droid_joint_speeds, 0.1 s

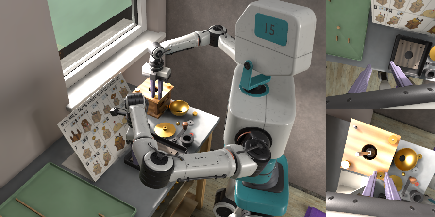R joints 91 54 -94 92 -89 87 136, 497 -310 131, 0 0 -100, -99 14 0, 24. L joints 104 35 -98 102 -79 88 68, 450 139 197, 0 0 -100, 5 -100 0, 61. Torso joints 376. Base. Camera 139 1009 1215, 18 -74 -65, -97 -24 0

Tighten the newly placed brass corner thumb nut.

[-0.01, 0.00, 0.02, 0.00, -0.01, 0.00, 0.41, 0.70, 0.00, 0.00, 0.00, 0.00, 0.00, 0.00, 0.00, 0.52, 0.000, 0.000, 0.000, 0.00]
